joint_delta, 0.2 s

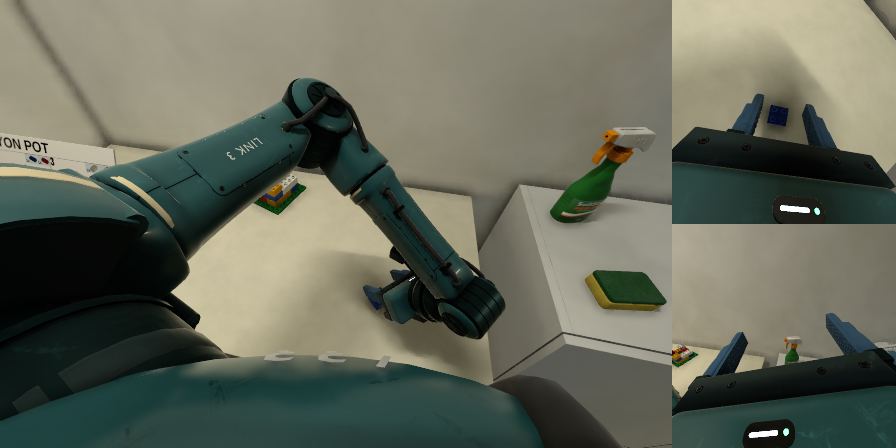R joints 49 63 -4 132 -113 61 11, 456 -237 1280, 89 45 -7, 45 -84 30, 110. L joints 85 7 -122 103 67 -103 -13, 389 126 808, 29 63 -72, 91 -42 -1, 55. Torso joints 373. Base. Head 33 48. Camera 95 43 1300, 56 37 -74, 55 -84 0

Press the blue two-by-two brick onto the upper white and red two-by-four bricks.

R502500499499501501500500 L496495497494499503501500 B500500500 E501500
